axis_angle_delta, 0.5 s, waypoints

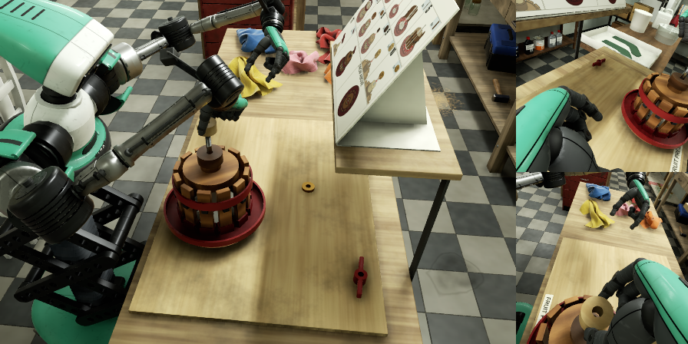R 467 -99 297, -37 10 -92, 26 96 0, 21, tips 15 22 124, 16 70 125, 6 45 63, -10 42 56, -22 41 52. L 539 233 240, -49 -59 -64, -77 64 1, 44, tips 15 -6 125, 15 -87 126, 6 -44 74, -10 -40 66, -21 -39 60. Base. Camera 658 -841 826, -9 75 -66, 99 11 -1

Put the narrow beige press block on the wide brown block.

right position: 0.1 0.1 -0.7; rotation: 0.01 -1.00 -0.01 0.5; gripper: 0.6; thumb: 0.1 1.2 -0.3; index: 0.1 -1.2 -0.2; middle: 0.0 0.0 0.0; ring: 0.0 0.0 0.0; little: 0.0 0.0 0.0
left position: 0.0 0.0 0.0; thumb: 0.0 0.0 0.0; index: 0.0 0.0 0.0; middle: 0.0 0.0 0.0; ring: 0.0 0.0 0.0; little: 0.0 0.0 -0.1
base: 0.0 0.0 0.0
